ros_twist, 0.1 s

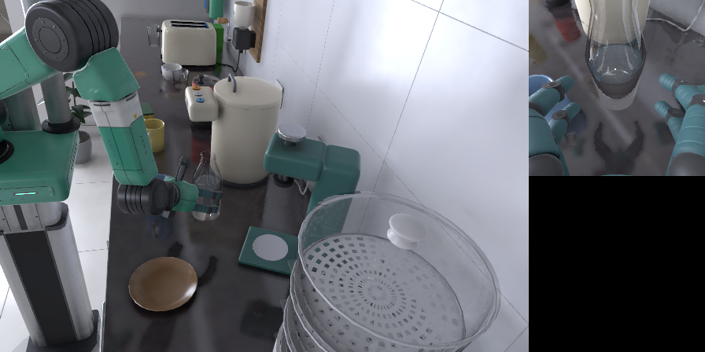R 138 471 992, -66 50 -56, 60 80 0, 98, tips 18 -57 147, 18 57 146, -18 57 146, -18 -57 146. Camera 901 359 1622, -76 29 -58, 27 96 12

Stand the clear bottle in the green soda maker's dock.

twist: {linear: {x: -0.076, y: 0.060, z: -0.056}, angular: {x: 0.00, y: 0.00, z: 0.00}}
gripper: {position: 0.094}
thumb: {thumb_x: 0.000, thumb_y: 0.000, thumb_z: 0.000}
index: {index_x: 0.000, index_y: -0.029, index_z: 0.004}
middle: {middle_x: 0.000, middle_y: -0.029, middle_z: 0.004}
ring: {ring_x: 0.000, ring_y: 0.029, ring_z: 0.004}
